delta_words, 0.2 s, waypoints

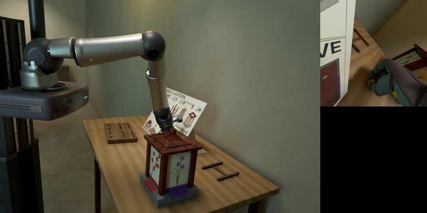R 99 465 845, -4 99 -17, 63 -10 -77, 11, tips 15 32 125, 24 59 126, 6 58 126, -10 40 66, -21 39 60. Base. Camera 1294, 2 26 97, 100 -7 0

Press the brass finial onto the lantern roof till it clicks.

R down 2 tipaway 0 close 11t500505499i500494500m500495498r500500500l500500499 B499500500
